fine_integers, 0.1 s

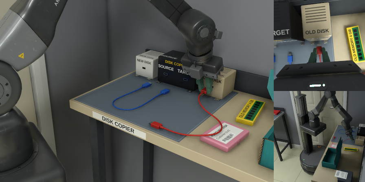R 663 -24 46, 37 13 -92, 32 -95 0, 17. Camera -3 -680 454, 49 77 -42, 85 -53 0
66271,-2406,4623,-29709,-4946,-6028,1684

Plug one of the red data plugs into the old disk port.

66761,-2207,4647,-29705,-4954,-6037,0
